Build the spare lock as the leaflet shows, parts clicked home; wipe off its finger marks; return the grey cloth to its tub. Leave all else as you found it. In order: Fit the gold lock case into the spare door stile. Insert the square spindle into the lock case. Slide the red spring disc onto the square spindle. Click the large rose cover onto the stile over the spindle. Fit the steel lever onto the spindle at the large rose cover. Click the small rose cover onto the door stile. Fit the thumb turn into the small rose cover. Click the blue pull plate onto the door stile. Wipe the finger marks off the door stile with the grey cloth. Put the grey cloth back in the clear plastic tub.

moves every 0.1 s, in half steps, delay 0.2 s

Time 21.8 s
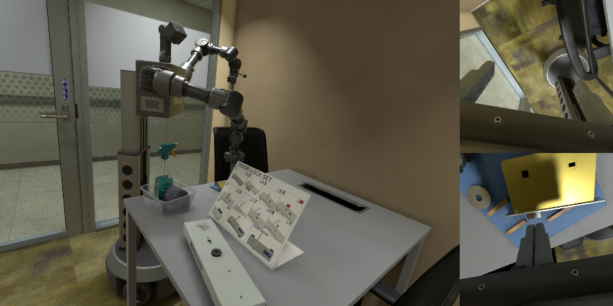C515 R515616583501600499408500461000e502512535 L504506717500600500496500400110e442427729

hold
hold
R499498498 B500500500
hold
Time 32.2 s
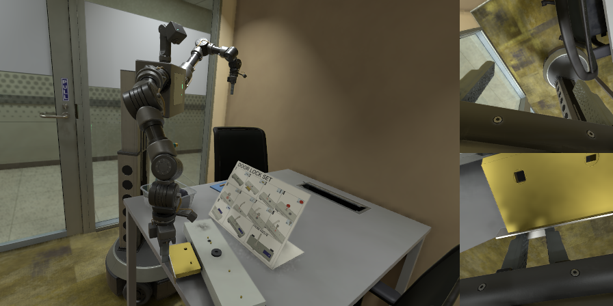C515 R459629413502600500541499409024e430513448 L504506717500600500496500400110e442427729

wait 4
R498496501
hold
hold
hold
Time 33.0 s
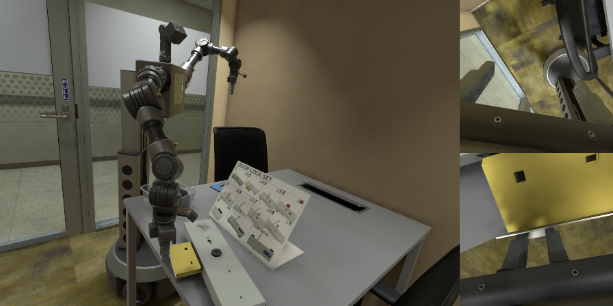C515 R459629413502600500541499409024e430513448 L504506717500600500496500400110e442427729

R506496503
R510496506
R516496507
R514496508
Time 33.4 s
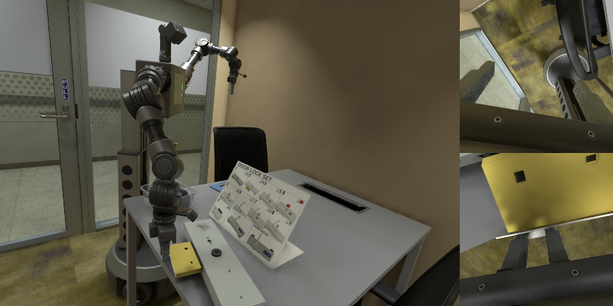C515 R460629413502600500541499409024e430512448 L504506717500600500496500400110e442427729

R510496506
R504496502501500497500
hold
hold
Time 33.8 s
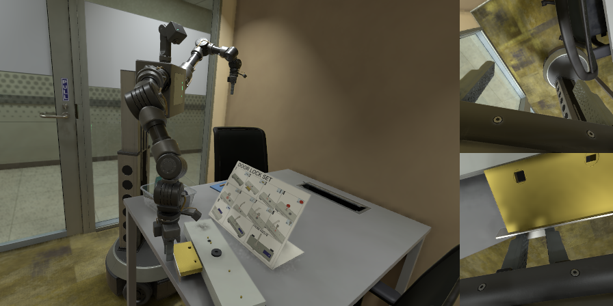C515 R462629414502600500541499409024e432512448 L504506717500600500496500400110e442427729

R512496505
R525496511
R539496519
R544496521
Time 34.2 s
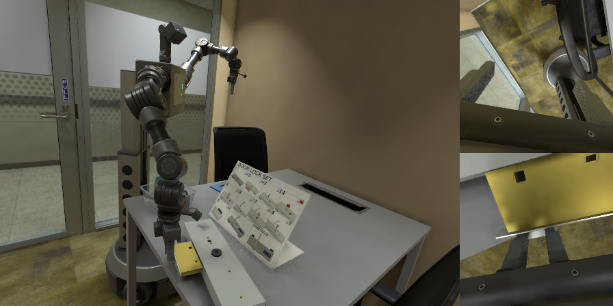C515 R463629415503600501541500409024e432513448 L504506717500600500496500400110e442427729

R547496521
R544494521
R537494516
R528496512
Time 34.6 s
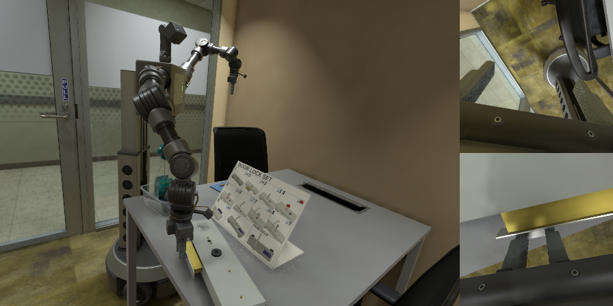C515 R472629419502600501541500409024e437514450 L504506717500600500496500400110e442427729

R518496511
R515494510
hold
R506496503
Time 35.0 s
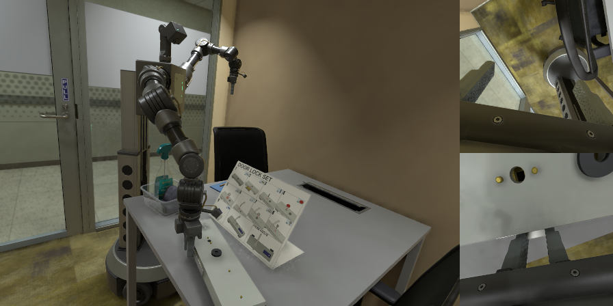C515 R477629421503600501541499409024e441515452 L504506717500600500496500400110e442427729

hold
hold
R503496501
R500498500500500500514
hold
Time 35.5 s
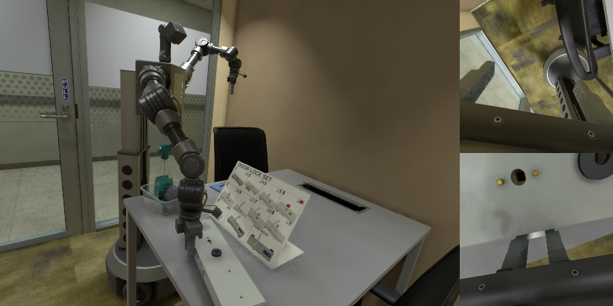C515 R477629421502600501541499409024e441515452 L504506717500600500496500400110e442427729

hold
hold
R501498502
R498488501
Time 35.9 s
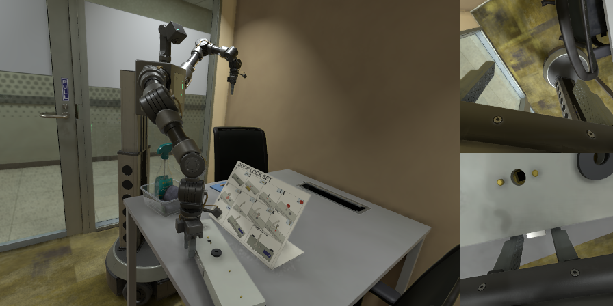C515 R477628421502600500541499409038e442515452 L504506717500600500496500400110e442427729

R497470499
R494444501
R492424507499500498507
R500416532
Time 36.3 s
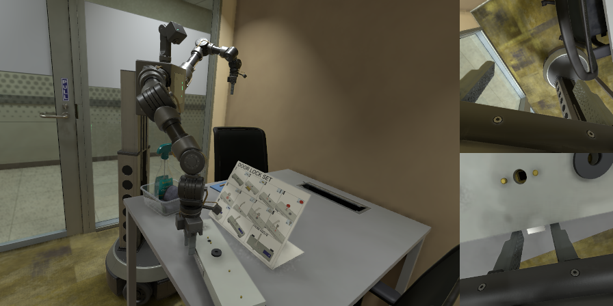C515 R477624421502600500541499409038e440512451 L504506717500600500496500400110e442427729

R509418559
R519428581501500502500
R524436593501502502500
R527440595501504502500
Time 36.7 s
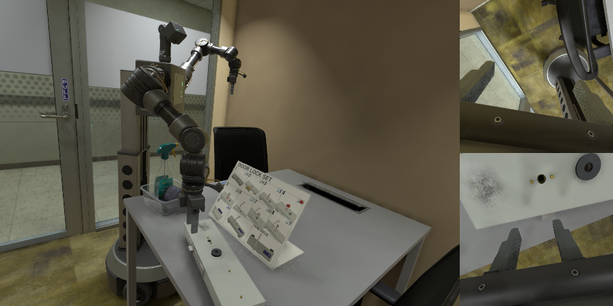C515 R478608429504600500541498409045e430502446 L504506717500600500496500400110e442427729

R526440596
R526442596501504502500
R526442596501504502500
R526442596501504502500
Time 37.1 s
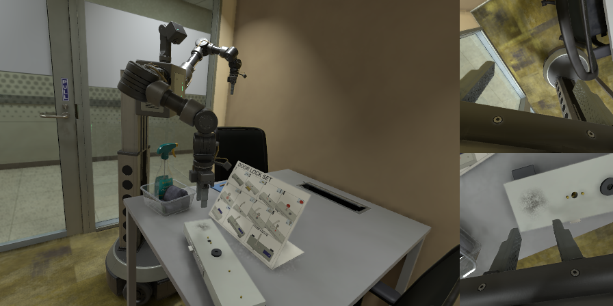C515 R483595449503600500539498408045e427498445 L504506717500600500496500400110e442427729

R526442596501504502500e538476510
R527440598503504501500
R526440596501504502500
R525446599501504502500e565456525
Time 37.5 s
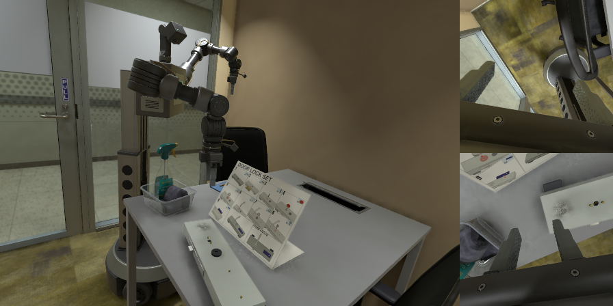C515 R488583468503600500536499407045e433495447 L504506717500600500496500400110e442427729

R528452600501504502500e575444533
R530458603501504502500e580436542
R529468606501504502500e585450550
R531476609501504502500e586460556
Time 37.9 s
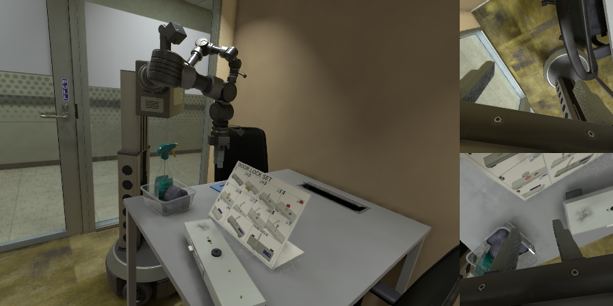C515 R494572488502600500534499406045e446486452 L504506717500600500496500400110e442427728

R533484608501504502500
R535490607501504502500
R536496609501504502500
R540510604502506499500
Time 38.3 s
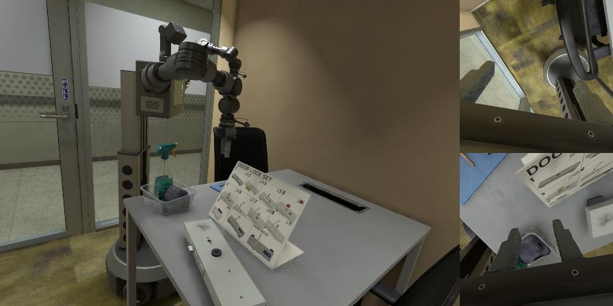C515 R501567511501600500531499405045e464477464 L504506717500600500496500400110e442427728

R548528595502506499500
R553554576500504500500
R557576555500504500500e558546568
R559590533500504500500
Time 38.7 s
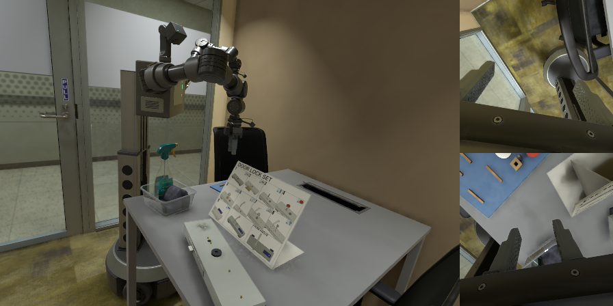C515 R510571531501600500527500404045e481478480 L504506717500600500496500400110e442427728

R558596520502504499500
R555602514
R555598512502502499500
R552590509499502498500
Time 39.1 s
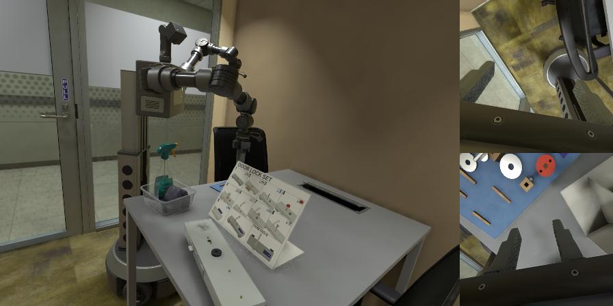C515 R521589539500600500524500403045e491489493 L504506717500600500496500400110e442427729

R544580509
R534560506
R522538501
R511518498
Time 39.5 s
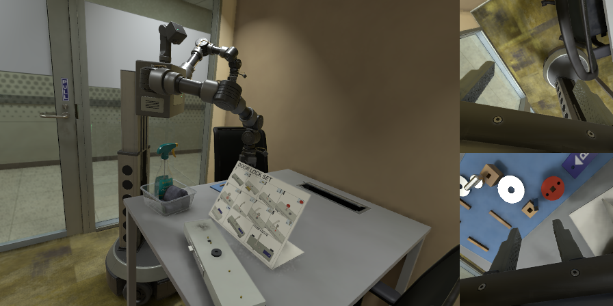C515 R531607542500600500523500403045e496503503 L504506717500600500496500400110e442427729

hold
hold
R499500498
hold
